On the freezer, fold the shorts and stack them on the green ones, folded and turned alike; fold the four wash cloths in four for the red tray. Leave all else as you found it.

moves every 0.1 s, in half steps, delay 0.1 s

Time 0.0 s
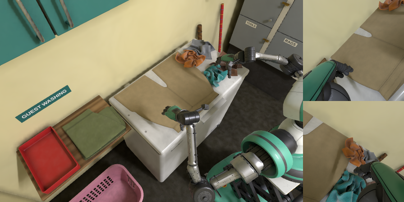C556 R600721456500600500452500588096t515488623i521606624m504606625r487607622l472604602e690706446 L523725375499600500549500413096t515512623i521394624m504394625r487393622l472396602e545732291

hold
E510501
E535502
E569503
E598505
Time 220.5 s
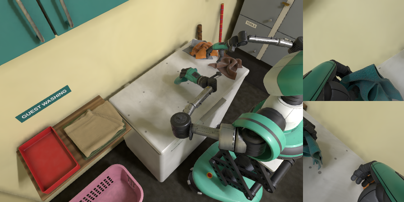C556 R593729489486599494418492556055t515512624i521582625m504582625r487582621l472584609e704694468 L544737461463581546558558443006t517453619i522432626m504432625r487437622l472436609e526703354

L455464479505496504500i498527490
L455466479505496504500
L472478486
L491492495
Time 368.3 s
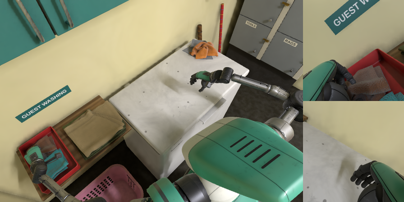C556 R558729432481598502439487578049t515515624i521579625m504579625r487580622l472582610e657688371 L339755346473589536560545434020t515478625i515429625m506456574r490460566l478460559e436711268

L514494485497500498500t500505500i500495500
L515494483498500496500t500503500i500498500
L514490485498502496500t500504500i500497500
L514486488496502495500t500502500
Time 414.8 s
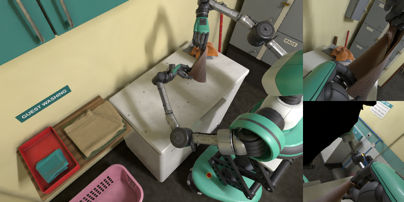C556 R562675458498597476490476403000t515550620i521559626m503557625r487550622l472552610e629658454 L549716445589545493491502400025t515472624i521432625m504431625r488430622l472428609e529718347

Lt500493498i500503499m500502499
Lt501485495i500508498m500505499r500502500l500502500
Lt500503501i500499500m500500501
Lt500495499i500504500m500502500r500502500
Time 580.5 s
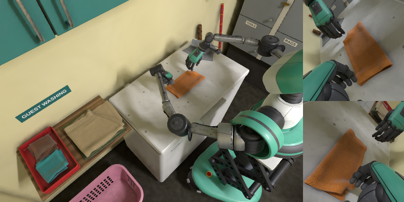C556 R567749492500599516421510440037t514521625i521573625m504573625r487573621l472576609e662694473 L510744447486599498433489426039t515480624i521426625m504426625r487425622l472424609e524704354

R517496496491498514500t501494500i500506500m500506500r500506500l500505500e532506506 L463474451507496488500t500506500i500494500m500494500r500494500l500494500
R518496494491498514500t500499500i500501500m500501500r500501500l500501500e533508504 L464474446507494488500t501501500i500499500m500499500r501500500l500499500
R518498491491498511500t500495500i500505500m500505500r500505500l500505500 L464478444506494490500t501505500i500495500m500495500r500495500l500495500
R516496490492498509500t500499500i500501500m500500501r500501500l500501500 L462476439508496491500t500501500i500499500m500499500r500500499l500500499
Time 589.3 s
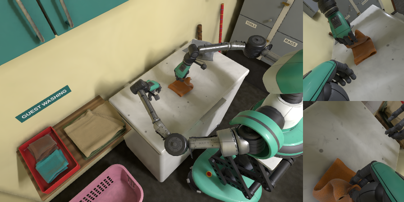C556 R542744460520592532424536446000t515548621i521561627m502556625r487550621l473551609e632685461 L495734423499600507438505421055t515488624i521418625m504418625r488418622l472415609e520702332

R474522478508502491500
R475526479509502492500
R475532479508502491500
R479532482506502492500
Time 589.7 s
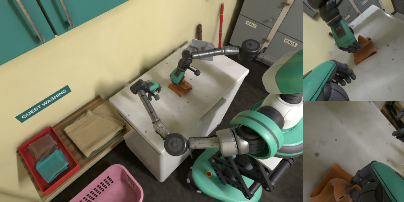C556 R537749456527589537426544449000t514547621i521561627m502556625r487550621l473551609e623686452 L495734423499600507438505421055t515488624i521418625m504418625r488418622l472415609e520702332

R489520488504500495500
hold
hold
R500498500502500501500
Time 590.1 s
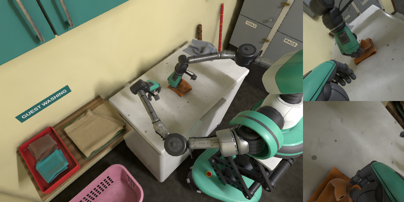C556 R536752454529588538427546450000t514547621i521561627m502556625r487550621l473551609e620687449 L495734423499600507438505421055t515488624i521418625m504418625r488418622l472415609e520702332

hold
hold
R500500500m503487494e498510499
Rt505524486i499475489m503490495r500501500l499502500e498512499
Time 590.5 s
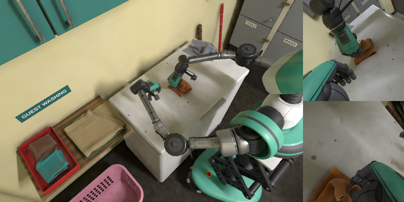C556 R535752454529587539427546450000t514547621i521561627m502556625r487550621l473551609e620687449 L495734422499600507438505421055t515488624i521418625m504418625r488418622l472415609e520702332

R500500500t502505498i499487495m502498498r500506501l500505500
R498500499499500502500t501491503i501495498m502501500r500508500l500506500
Rt501484504i503500499m502506500r500509500l500509500
R498500499499500502500i501496498m501503499r500504500l500506500
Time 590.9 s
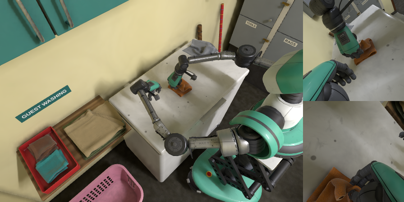C556 R535752454528588538426546450004t515539623i521560626m504558625r487557621l473558609e620689449 L495734423499600507438505421055t515488624i521418625m504418625r488418622l472415609e520702332

R498500496497500503500t500486501i501504499m500508500r500507500l500507500
R497500495t500497500i500501500m500502500r500503500l500503500
R495500496497498503500t500495499i500507500m500506500r500507500l500508500
R495500496497498503500t500499500i500504501m500502500r500503500l500504500
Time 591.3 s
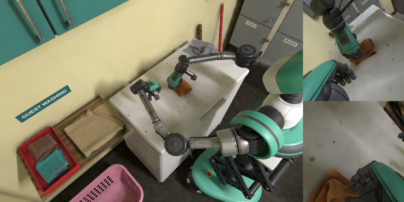C556 R534752453526589537426543449019t515529624i521563625m504564625r487563621l473565609e620689449 L495734423499600507438505421055t515488624i521418625m504418625r488418622l472415609e520702332

R495500496496500505500t500495500i500507500m500506500r500507500l500507500
R495500493496500505500
R492504491492498509500
R487508487487496515500r500501500
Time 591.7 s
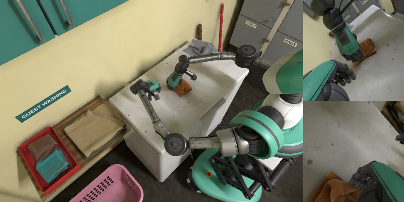C556 R533753452522591534424538447030t515525624i521569625m504569625r487570621l473571609e621690450 L495734423499600507438505421055t515488624i521418625m504418625r488418622l472415609e520702332

R482512485482496521500
R477514481479496525500
R477514481481496526500
R477508478484496523500
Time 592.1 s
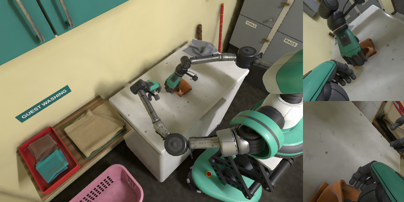C556 R527756447505598522421517441030t515524624i521569625m504569625r487570621l473572609e625696453 L495734423499600507438505421055t515488624i521418625m504418625r488418622l472415609e520702332

R477500478488498514500
R477494478492498509500
R481488482495498506500
R486478488496500505500t500498500i500502500m500502500r500502500l500503500
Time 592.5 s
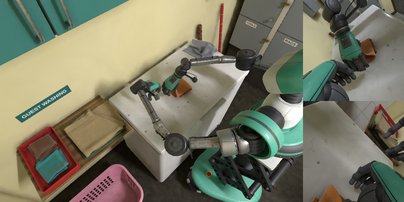C556 R522755443497599515421507439030t515524624i521569625m504569625r487570621l473572609e624699452 L495734422499600507438505421055t515488624i521418625m504418625r488418622l472415609e520702332

R497460497496506505500
R506446505493512505500t500497500i500502500m500503500r500502500e518474525
R514440512492516504500t500496500i500503500m500503500r500503500l500503500
R518442515493520502500t501497500l500502500
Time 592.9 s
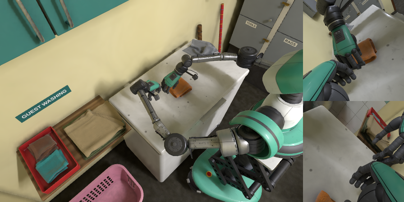C556 R523745443495599511417502445036t514521624i521572625m504573625r487573622l473575609e627694456 L495734423499600507438505421055t515488624i521418625m504418625r488418622l472415609e520702332

R523454516493520502500t501497500i500503500m500502500r500503500l500502500
R526468516493518502500i500502500m500502500l500502500
R530476520493516502500
R536480522493516502500t500499500i500501500m500502500r500501500l500502500
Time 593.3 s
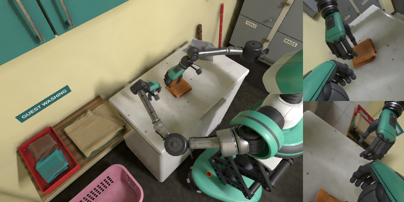C556 R528737447494600507410498456042t515519624i521575625m504575625r487576622l473578609e635691462 L495734423499600507438505421055t515488624i521418625m504418625r488418622l472415609e520702332

R542480525494516500500t500499500m500501500
R545480527496514502500t500498500i500502500m500501500r500502500
R551482530496514502500m500501500l500501500e556488529
R554486532494514500500t500498500e563488527
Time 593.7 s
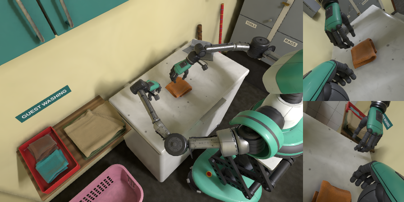C556 R538733453493600504406495467045t515517624i521577625m504577625r487577622l472579609e646690469 L495734423499600507438505421055t515488624i521418625m504418625r488418622l472415609e520702332

R560486535494514500500m500501500l500501500
R566488537496514502500i500501500m500501500r500501500l500501500
R570490541496514502500t500499500m500501500l500501500
R573490543496514499500t500499500i500501500m500501500r500502500l500502500
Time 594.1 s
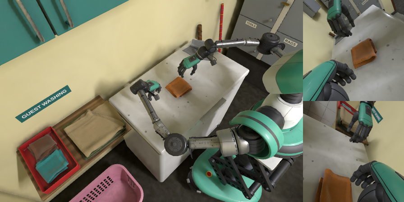C556 R552730460491600501403492478047t515516624i521578625m504578625r487578622l472580609e662689474 L495734423499600507438505421055t515488624i521418625m504418625r488418622l472415609e520702332

R578492544496514499500t500499500i500501500m500501500l500501500
R582494545497512500500t500499500i500501500m500501500l500501500e587494505
R588496548497512500500t500499500m500501500e589492499
R585496548497512500500e586496494
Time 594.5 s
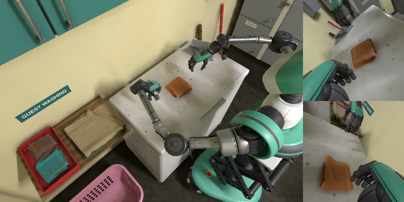C556 R569729470491600500401491488049t515515624i521579625m504579625r487580621l472581609e681688475 L495734423499600507438505421055t515488624i521418625m504418625r488418622l472415609e520702332

R554498529
R518500510
hold
hold
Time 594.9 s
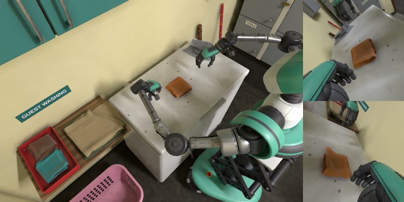C556 R576729474491600499401491491049t515515624i521579625m504579625r487580621l472581609e688688474 L496734423499600507438505421055t515488624i521418625m504418625r488418622l472415609e520702332

hold
hold
R503500500
R503500500
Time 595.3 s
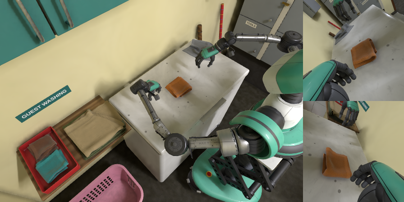C556 R576729474491600499401491490049t515515624i521579625m504579625r487580621l472581609e688688474 L496734423499600507438505421055t515488624i521418625m504418625r488418622l472415609e520702332

R502500501
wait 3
Lt500501500i500499500
Lt500506501i499493501m500511495r500506498l500502500
Lt500514501i496484501m501530479r500524488l503518498
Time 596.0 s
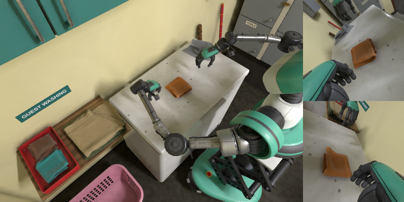C556 R576729474491600499401491490049t515515624i521579625m504579625r487580621l472581609e688688474 L495734423499600507438505421056t515490624i521416626m504421624r488419622l472416610e520702332

Lt500520499i495480498m502535461r502540465l506538485
Lt500518498i495485497m502524458r503533451l506541464
Lm501509475r502516462l503525454
Li499497499m501503491
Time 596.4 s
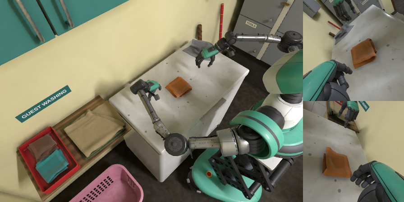C556 R576729474491600499401491490049t515515624i521579625m504579625r487580621l472581609e688688474 L495734423499600507438505421071t515511623i515395624m506456579r490460573l478462575e520702332

Lm500500495l500500488
Lr500499496l501499496
L514504512498502499500t500496501i500504501m500499497
L538510532498506499500t500497501i500502501r500500498
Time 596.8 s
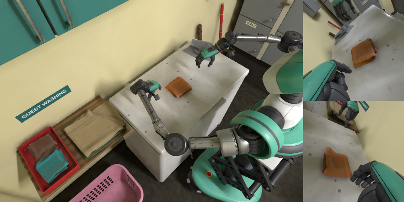C556 R576729474491600499401491490049t515515624i521579625m504579625r487580621l472581609e688688474 L496734423499600507438505421072t515512623i515395624m506456575r490460568l479461561e520702332

L555516546498510499500t500495501i500504501r500500499
L560518550497510497500i500503501
L557520548497510497500t500495501i500505501
L552520544498510499500t500488502i500513502m500500499r500500499l500500499
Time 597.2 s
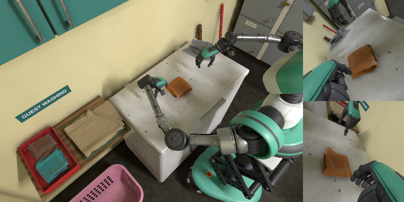C556 R576729474491600499401491490049t515515624i521579625m504579625r487580621l472581609e688688474 L508738434501600505432504426063t515506624i515400625m506456574r490460566l479461559e521705341

L547520540498508499500t500498500i500502500m500500499l500501500
L544518537498506499500t500498499i500502499m500501500
L541518535498506499500t500501499i500500499m500500501l500500501
L538520532498506499500t500497500i500503500
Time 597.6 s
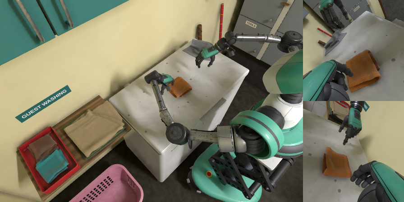C556 R576729474491600499401491490049t515515624i521579625m504579625r487580621l472581609e688688474 L518743442502600503429504430054t515501625i515407625m506457574r490460566l479461559e524707348

L532522527500506500500t500496500i500505500e506504524
L528520523500504500500t500496500
L521520518t500496500i500504500
L518520513500502500500t500496500i500504500
